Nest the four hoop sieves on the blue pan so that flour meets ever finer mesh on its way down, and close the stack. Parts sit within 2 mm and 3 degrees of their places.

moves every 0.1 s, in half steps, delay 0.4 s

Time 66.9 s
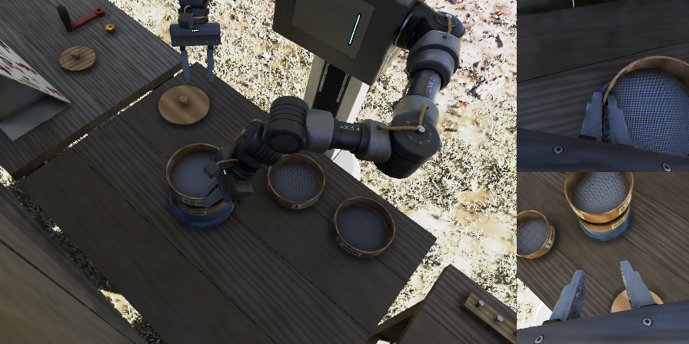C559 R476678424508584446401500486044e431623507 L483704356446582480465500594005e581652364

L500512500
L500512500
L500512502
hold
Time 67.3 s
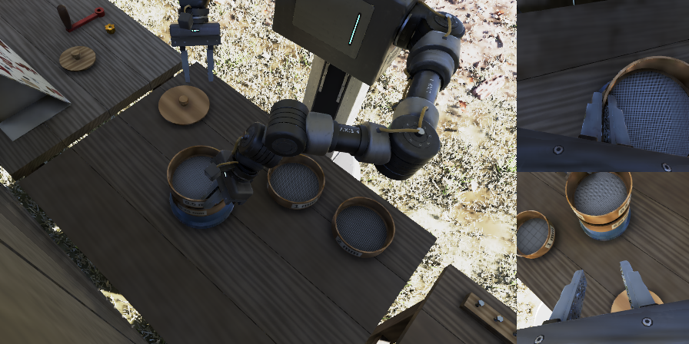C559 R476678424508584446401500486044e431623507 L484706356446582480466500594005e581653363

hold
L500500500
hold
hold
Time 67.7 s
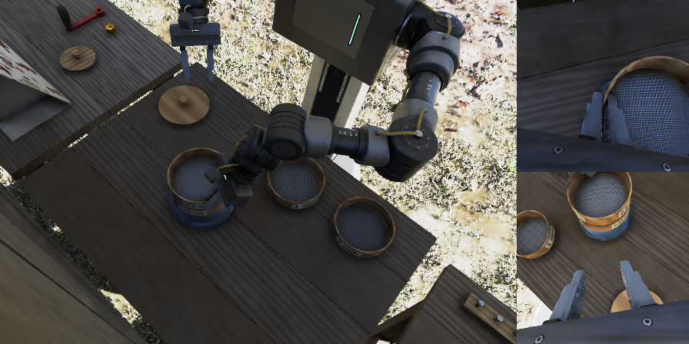C559 R476678424508584446401500486044e431623507 L483708356446582481466500594005e581655363

L500500500500500500539
hold
hold
L500500500
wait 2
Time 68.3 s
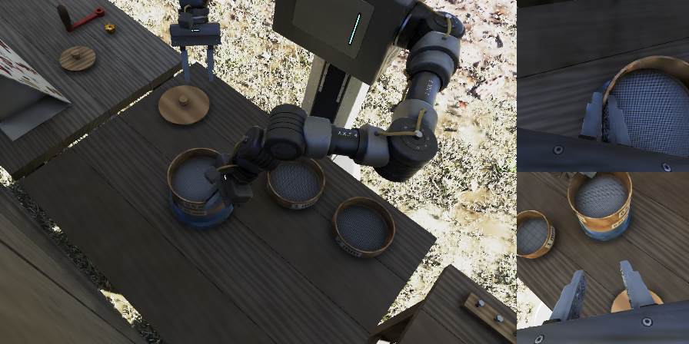C559 R476678424508584446401500486044e431623507 L483708356447582481465500594013e581655364

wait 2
L506478503
L517454506
L538430509
L560426514e551436487
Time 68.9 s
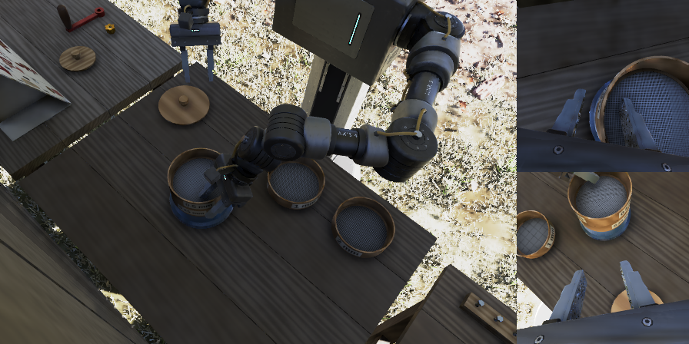C559 R476678424508584446401500486044e431623507 L483709356447582481465500594044e581655363

L585438519500502498500e578432481
L604460522e590438482
L614488525501504496500e598464481
L616508525501504496500e603474484
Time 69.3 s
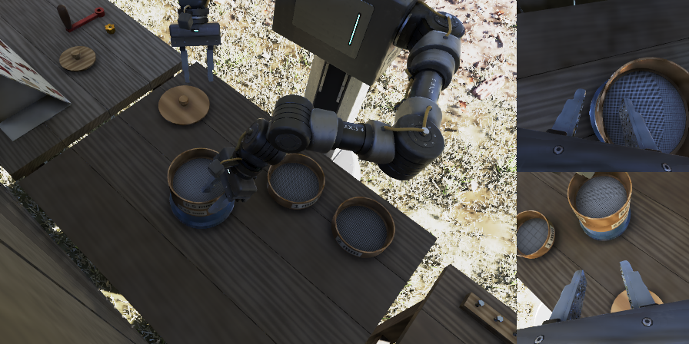C559 R476678424508584446401500486044e431623507 L488699357446582481465500594044e586647362

L616524523501506496500e605492486
L612534523
L610546523503504495500
L606552524503504495500
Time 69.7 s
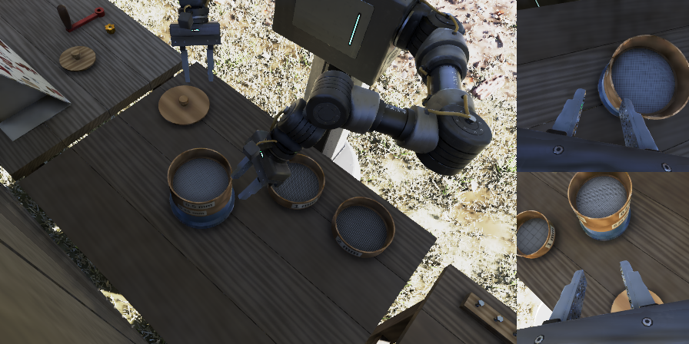C559 R476678424508584446401500486044e431623507 L510693362447583481467500595044e605638358

L602558521
L597562519502504498500
L583562515500504498500
L566560513
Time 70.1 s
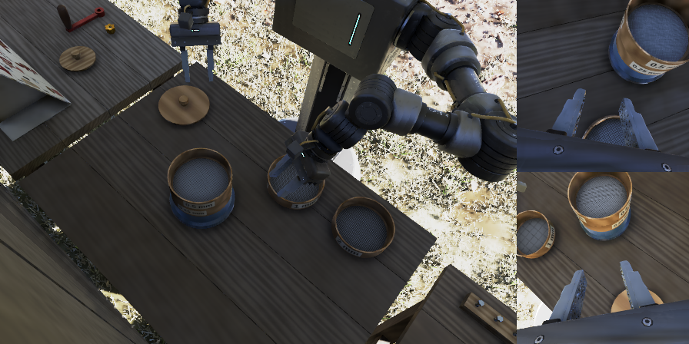C559 R476678424508584446401500486044e431623507 L529699366448584483469500595044e623642357

L540550509
L519540504
L506522501
L500508500
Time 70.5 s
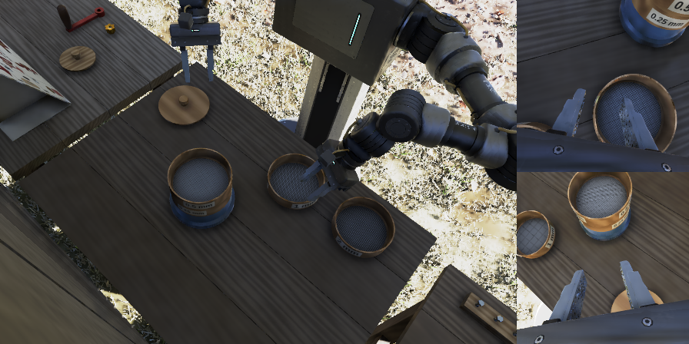C559 R477678424508584446401500486044e431623507 L546711370449584485472500596044e639651358

hold
hold
L492516497e490502497
L481532494
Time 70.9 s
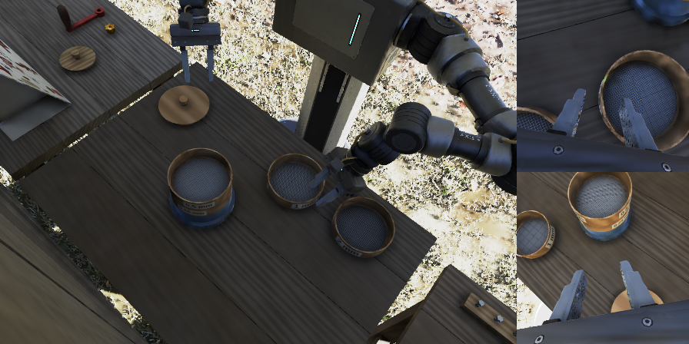C559 R476678424508584446401500486044e431623507 L550718370449585485472500596044e642654358

L473544492
L473544492502500500500
L477536495
L485526496500500500460
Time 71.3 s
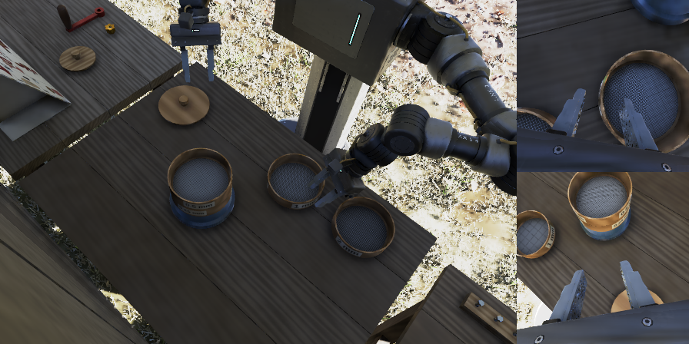C559 R476678424508584446401500486044e431623507 L549721370449585485472501596044e640655358

L492512499500500500460
L496508501500500500460
L498502500500500500467
hold
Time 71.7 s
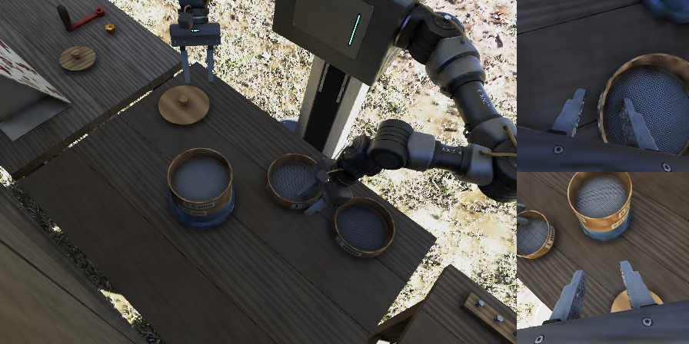C559 R476678424508584446401500486044e431623507 L544728369449585486472500596044e636660357

hold
hold
hold
hold
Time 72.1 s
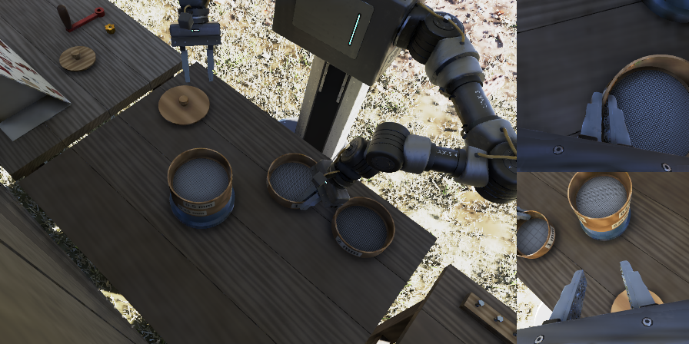C559 R476678424508584446401500486044e431623507 L543729369449585486472500596005e635661357

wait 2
L500478500
L498454500
L490422499500496500500
L484404498500494500500
L471392494500490500500
L461396493500486500500e452420502
L444402489500482500500e435408509
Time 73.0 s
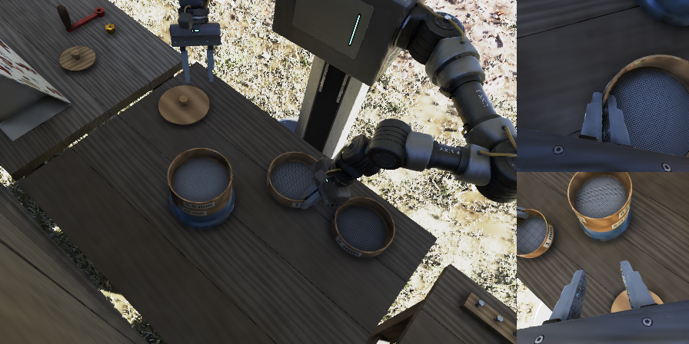C559 R476678424508584446401500486044e431623507 L543723368449585485472500596004e634656356

L430410487500482500500e424404516
L415426485500482500500e414412522
L405440483500482500500e407424527
L396458480500482500500e397446528
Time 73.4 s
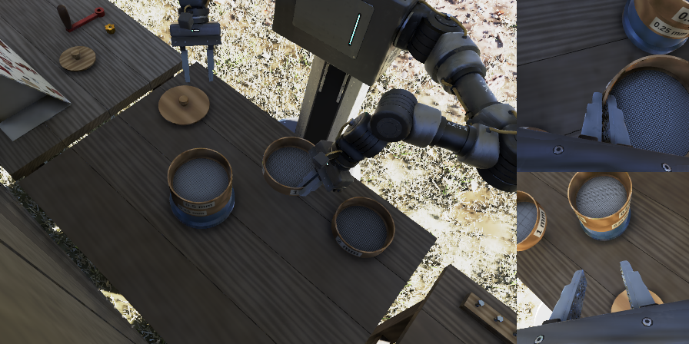C559 R476678424508584446401500486044e431623507 L536701367451585481463500593004e625640357

L392476478500482500500
L390498481500484502500
L392514480498486502500
L405524483498490502500
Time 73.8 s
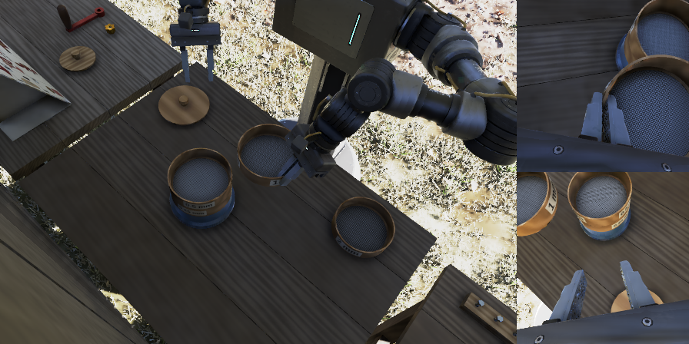C559 R476678424508584446401500486044e431623507 L521690364454585476454500589004e607625362

L419528485
L440526488
L458522491
L479514495
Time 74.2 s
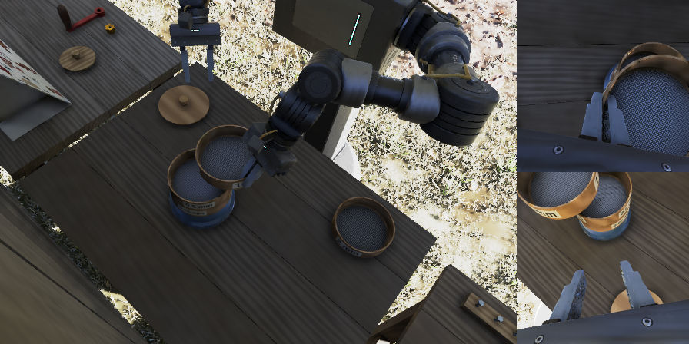C559 R476678424508584446401500486044e431623507 L500690360456585471445500583004e586626367

hold
hold
hold
hold
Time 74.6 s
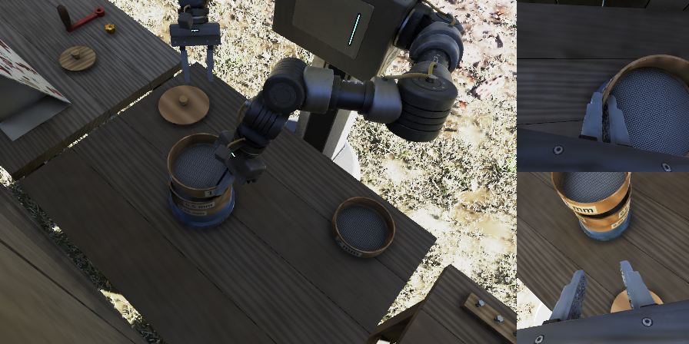C559 R476678424508584446401500486044e431623507 L488694358456585470443500582004e578629370

L500502502
L500506500502500500500
L500510500
L500512500
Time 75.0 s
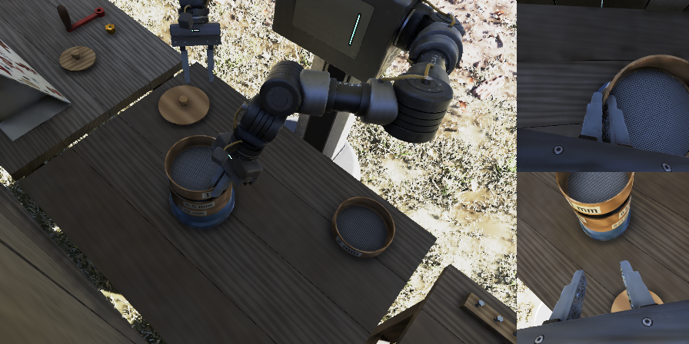C559 R476678424508584446401500486044e431623507 L488695358456585470444500583004e578630369

L500512500
L500512502
L500512502
L500512502
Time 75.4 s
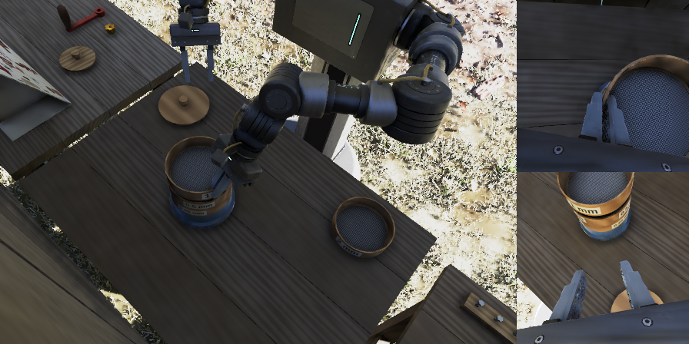C559 R476678424508584446401500486044e431623507 L488696358456585471444500583004e578631369

L500510500
hold
hold
L500502500500500500539
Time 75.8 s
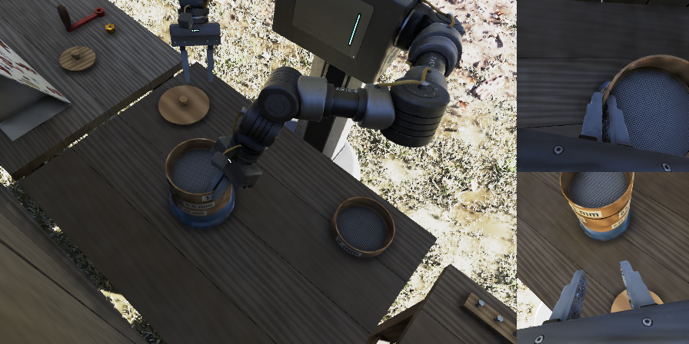C559 R476678424508584446401500486044e431623507 L488699358456585471444500583004e578632369

hold
hold
hold
hold
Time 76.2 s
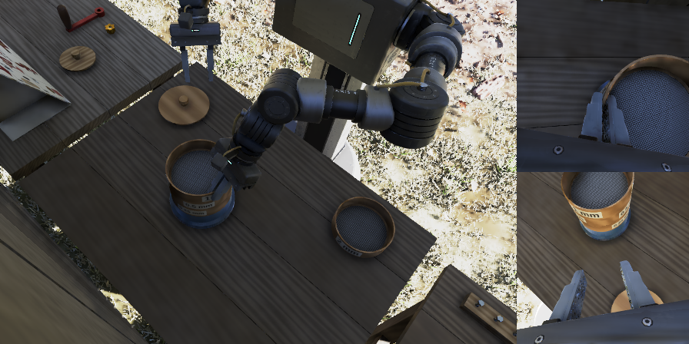C559 R476678424508584446401500486044e431623507 L488699358456585471444499583010e578633369

hold
hold
hold
L506478503
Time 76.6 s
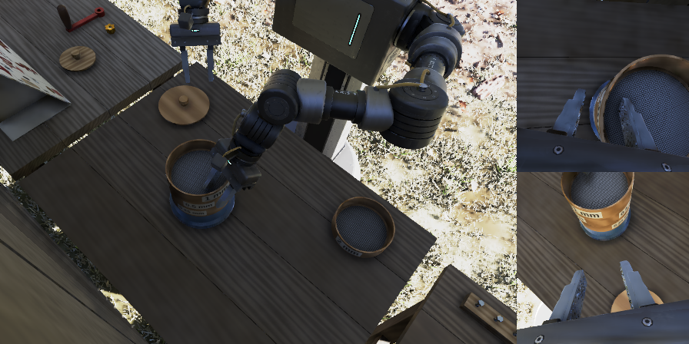C559 R476678424508584446401500486044e431623507 L488700358456585471444499583043e578633369

L515452504
L535426505
L557420504e554442497
L581430501500498500500e575450488
L598446495e593454485
L610470491e603462486
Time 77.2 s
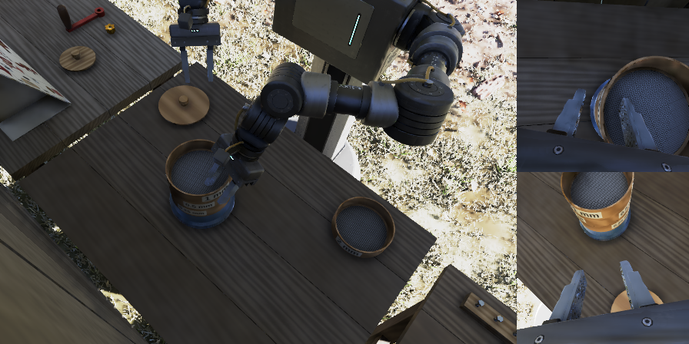C559 R476678424508584446401500486044e431623507 L491692358456585471444499583043e581628369

L616488490500498498500e609476485
L620504490502496498500e610496481
L615512488e608512481
L613522485500496500500e609520485
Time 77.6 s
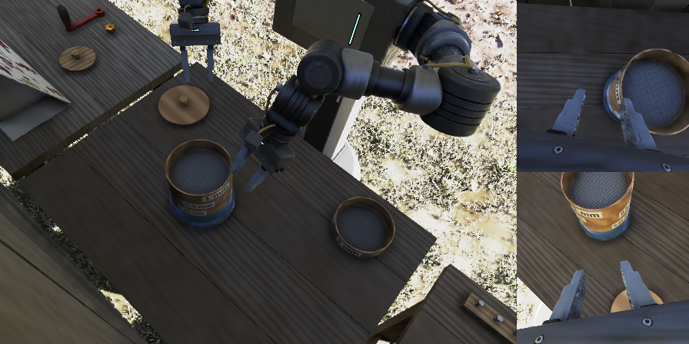C559 R476678424508584446401500486044e431623507 L508681358456585470443499582043e597619366

L615530482
L613534485
L611536485500498498500
L607540486502496500500
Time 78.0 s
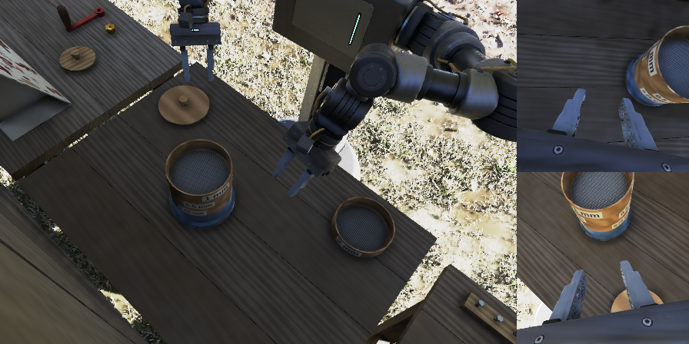C559 R476678424508584446401500486044e431623507 L531683356457585469441500581043e619620363

L605544484
L606548482500496500500
L605550482e604554526
L605554482500496498500e606552534
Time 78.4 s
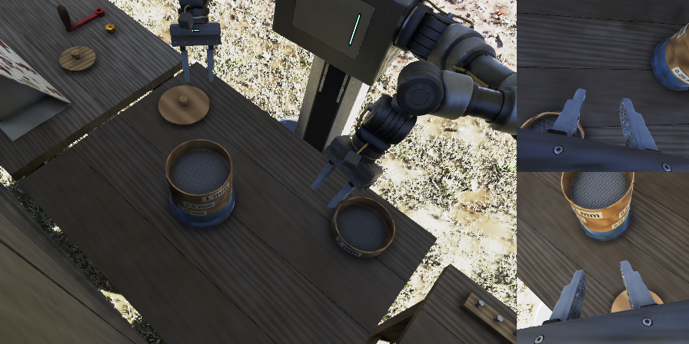C559 R476678424508584446401500486044e431623507 L552690353457585468440500580043e640628363

L601554482
L597558483
L592560481
L582558481500498500500
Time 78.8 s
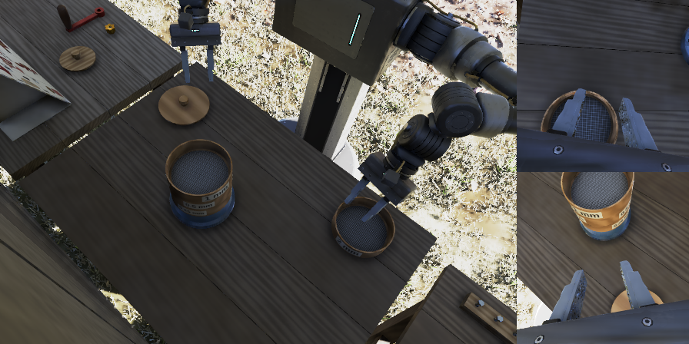C559 R476678424508584446401500486044e431623507 L573699350458585467438500579043e662639368

L568552483
L545542486
L525534489
L507520495
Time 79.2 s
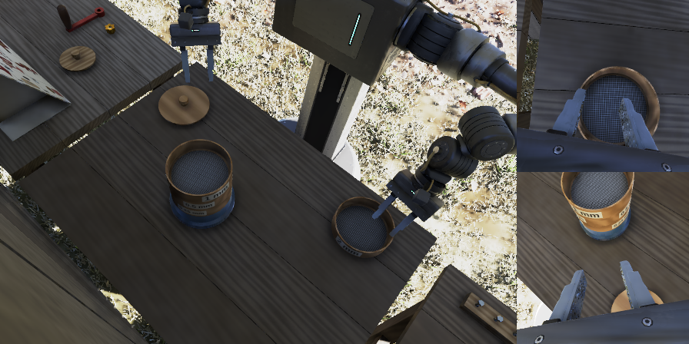C559 R476678424508584446401500486044e431623507 L591711346459585467438500578043e679651377

L502508498
hold
hold
L493516495
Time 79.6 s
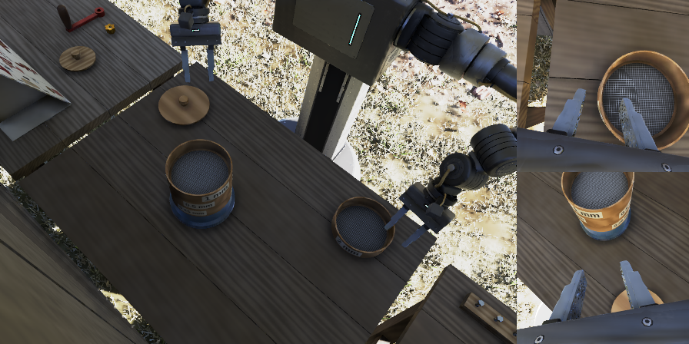C559 R476678424508584446401500486044e431623507 L597718344459585467437500578043e685655382

L484532488
L477544483
L477544481
L482536486
L489524491500500500460
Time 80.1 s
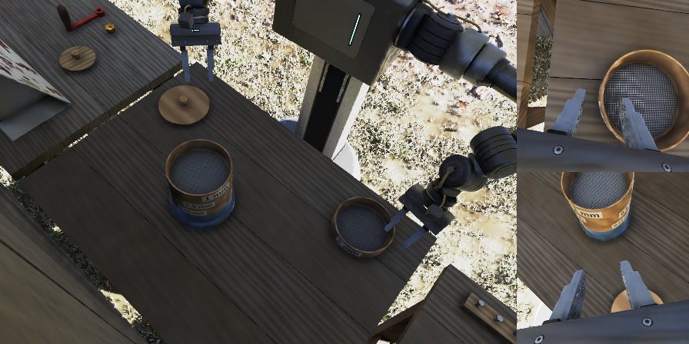C559 R476678424508584446401500486044e431623507 L597720343459585467437500578043e683655380

L493512495498500500460
L495506497498500500460
L498502500500500500463
hold
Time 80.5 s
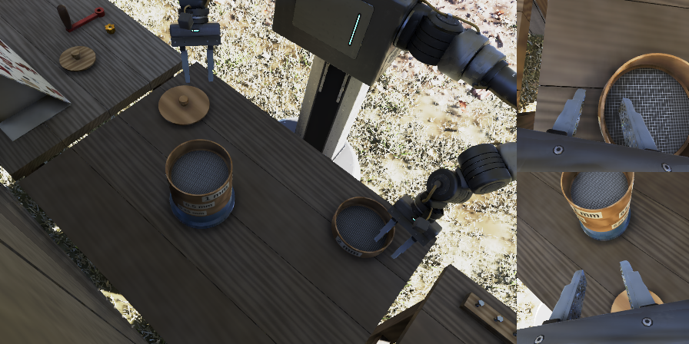C559 R476678424508584446401500486044e431623507 L593728340459585467437500578043e679656377

L500500500
hold
hold
hold
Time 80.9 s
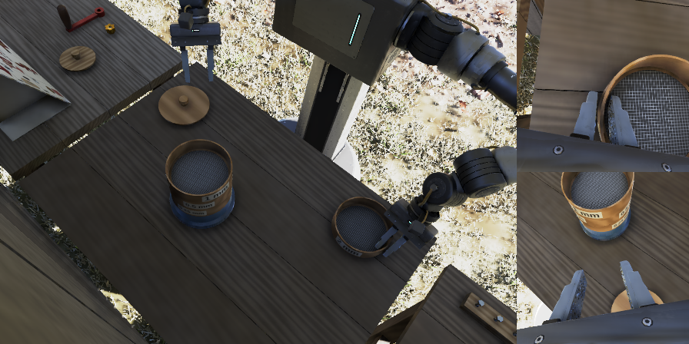C559 R476678424508584446401500486044e431623507 L592729340459585467437500578005e679656376

hold
L488480504
L473460506
L449436509
L433424513
L417416515500502500500
L413416516e420438460
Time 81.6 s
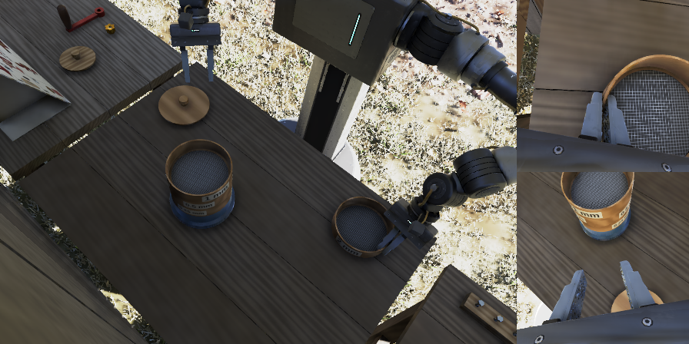C559 R477678424508584446401500486044e431623507 L591727340459585467437500578005e677655375

L409422516500502500500
L407424517500502500500
L404430519502504500500
L399432518
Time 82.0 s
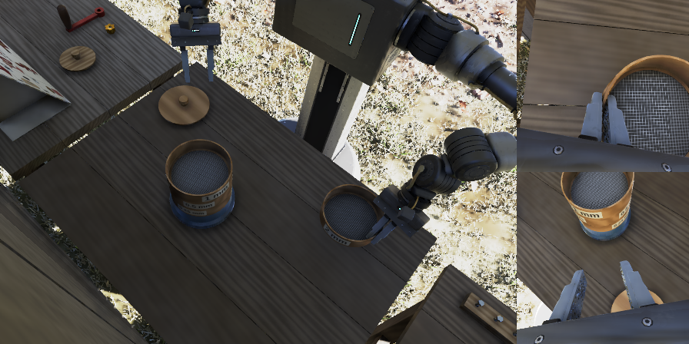C559 R476678424508584446401500486044e431623507 L577712342459585467438500578005e664646367

L397436518500504500500
L396438520e396444494
L394444520e397448500
L392448521500502502500e396448508
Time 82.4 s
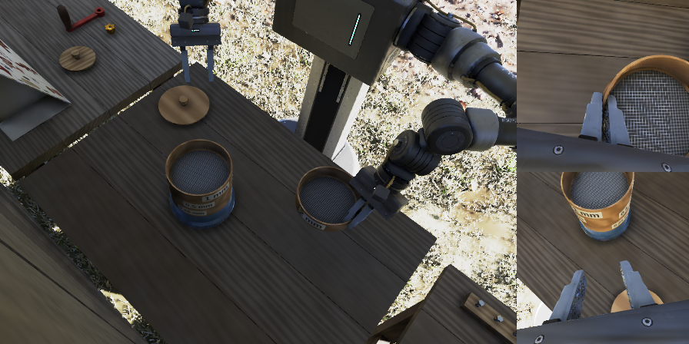C559 R476678424508584446401500486044e431623507 L559698345458585468439500579005e646634362

L390456521500504502500
L388460519
L386468521
L384478522500502500500
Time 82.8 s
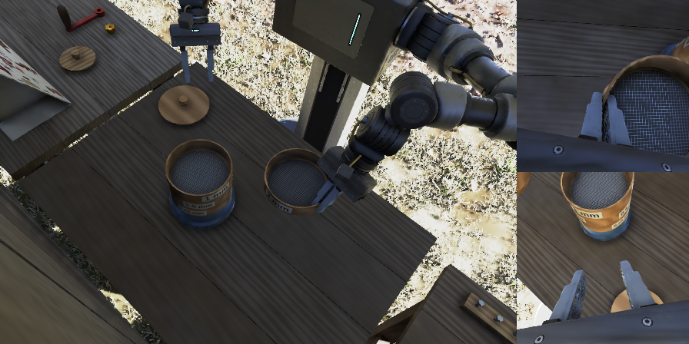C559 R476678424508584446401500486044e431623507 L539687349458585469440500580005e625624362

L384492522500504500500
L386502521
L398518520
L415528515
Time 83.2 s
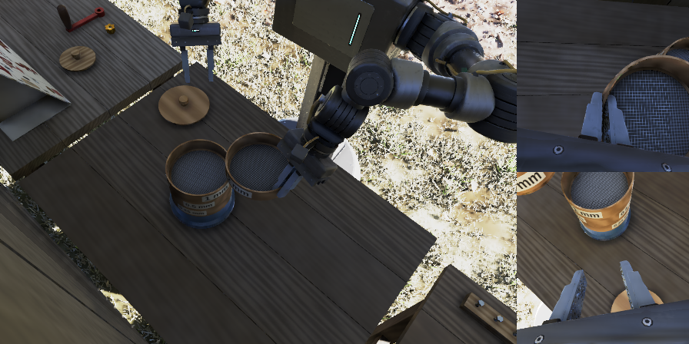C559 R476678424508584446401500486044e431623507 L517680353457585470442500581005e603618365

L439530510
L459526508
L478516505
hold
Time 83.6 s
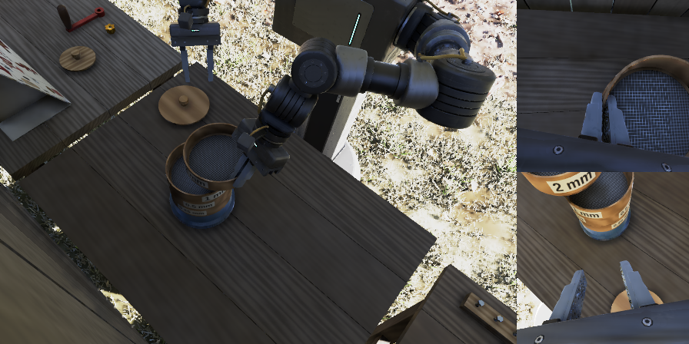C559 R476678424508584446401500486044e431623507 L495681357457585470443500582005e583620371

hold
hold
hold
L502500500
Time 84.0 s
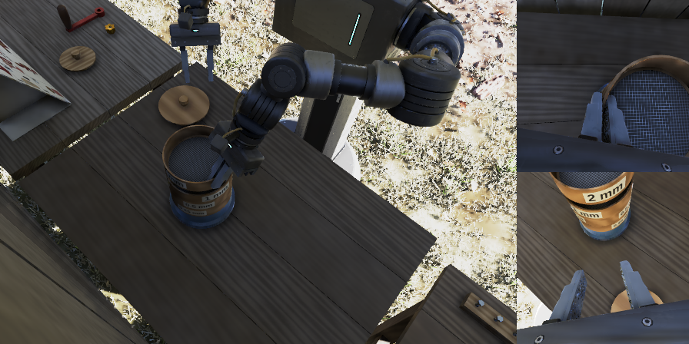C559 R476678424508584446401500486044e431623507 L488686358457585470443500582005e578622372

L502504500
L504508497
L502510498
L502512500
L500512502
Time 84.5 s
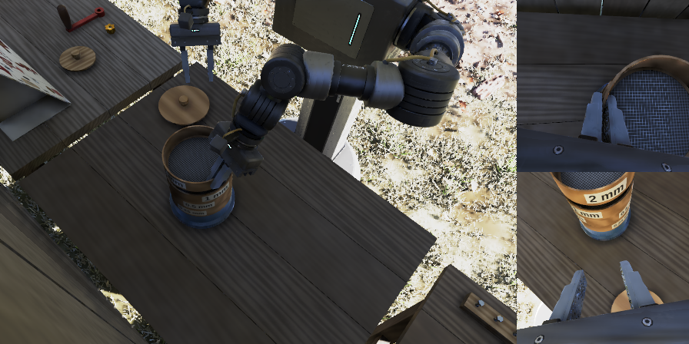C559 R476678424508584446401500486044e431623507 L488686358457585470443500582005e578623372

L500512502
L500512500
L500512500
L500508500
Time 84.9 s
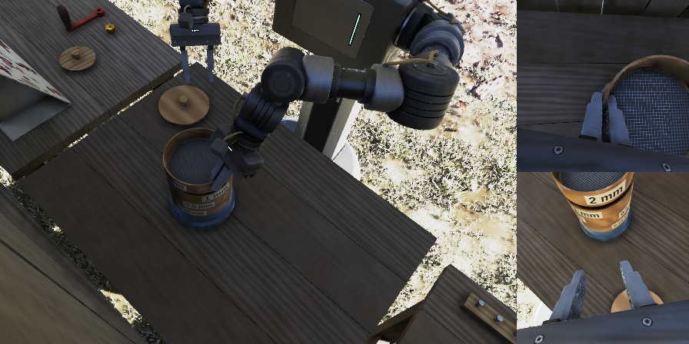C559 R476678424508584446401500486044e431623507 L488688358457585470443500582005e578624371

hold
hold
L500502502500500500539
hold
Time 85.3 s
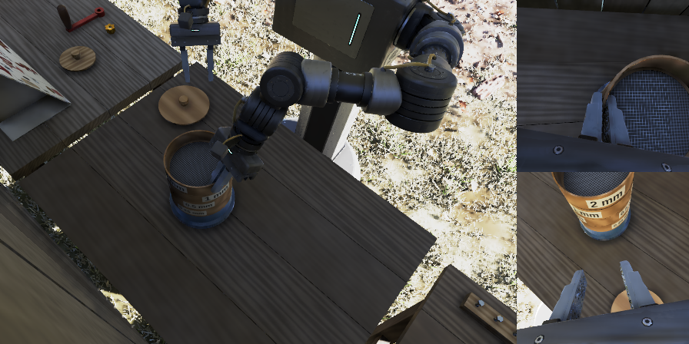C559 R476678424508584446401500486044e431623507 L488690358457585470443500582005e578625371

hold
hold
L500498500
hold
